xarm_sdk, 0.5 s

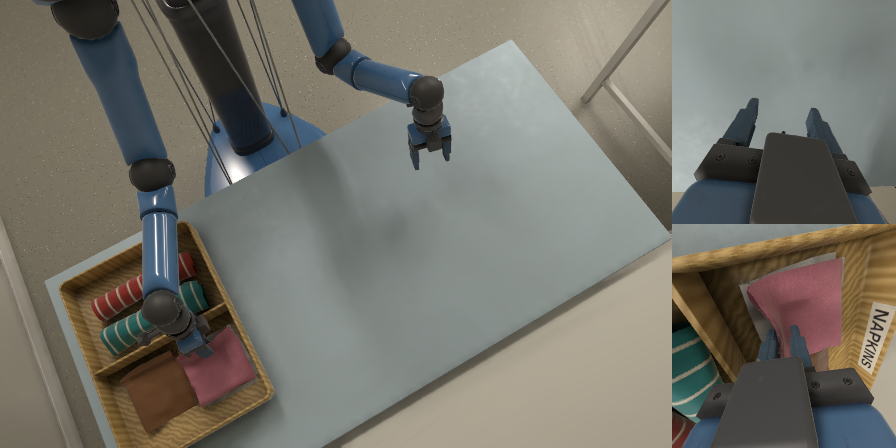R 667 -380 50, 33 0 -94, 94 0 33, 20. L 529 341 104, 31 0 -95, -24 -97 -8, 70. Base. Camera 938 -102 1318, -29 11 -95, 48 88 -4
right.set_servo_cartesian([667.0, -380.3, 50.3, 160.9, -0.1, 90.1])
right.set_gripper_position(177)
left.set_servo_cartesian([529.4, 340.5, 104.0, -175.3, -17.4, -15.4])
left.set_gripper_position(631)
base.move(0.0, 0.0, 0.0)

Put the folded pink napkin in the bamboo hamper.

right.set_servo_cartesian([660.5, -380.1, 48.9, 165.2, 0.1, 90.1])
left.set_servo_cartesian([529.5, 340.6, 104.0, -175.3, -17.4, -15.4])
base.move(-0.1, 0.0, 0.0)
